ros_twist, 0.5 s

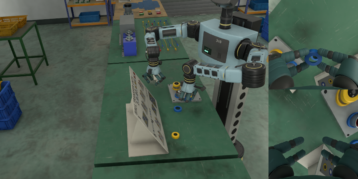R 457 -143 86, 0 0 -100, -41 91 0, 40, tips 19 -28 112, 19 28 112, -19 27 112, -19 -27 112. L 395 110 74, 1 1 -100, 91 41 1, 17, tips 19 17 107, 19 -16 108, -19 -16 108, -19 17 108. Base. Camera 1149 907 889, -38 -74 -56, -87 50 -6

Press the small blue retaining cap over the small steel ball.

right_twist: {linear: {x: -0.001, y: -0.001, z: 0.000}, angular: {x: 0.00, y: 0.00, z: 0.02}}
right_gripper: {position: 0.040}
right_thumb: {thumb_x: 0.000, thumb_y: 0.000, thumb_z: 0.000}
right_index: {index_x: 0.000, index_y: 0.000, index_z: 0.000}
right_middle: {middle_x: 0.000, middle_y: 0.000, middle_z: 0.000}
right_ring: {ring_x: 0.000, ring_y: 0.000, ring_z: 0.000}
left_twist: {linear: {x: -0.147, y: -0.161, z: -0.001}, angular: {x: 0.00, y: 0.00, z: 0.10}}
left_gripper: {position: 0.002}
left_thumb: {thumb_x: 0.000, thumb_y: 0.000, thumb_z: 0.000}
left_index: {index_x: 0.000, index_y: 0.000, index_z: 0.000}
left_middle: {middle_x: 0.000, middle_y: 0.000, middle_z: 0.000}
left_ring: {ring_x: 0.000, ring_y: 0.000, ring_z: 0.000}
cmd_vel: {linear: {x: 0.000, y: 0.000}, angular: {z: 0.000}}
